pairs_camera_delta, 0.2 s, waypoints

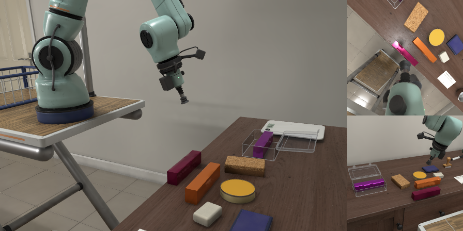R 32 -37 824, 37 89 27, 48 7 -88, 40. Camera 395, -3 -96 -27

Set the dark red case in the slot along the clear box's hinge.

position x=-5 y=+33 z=+4 rotation rx=-2.0 ry=+5.4 rz=+7.0
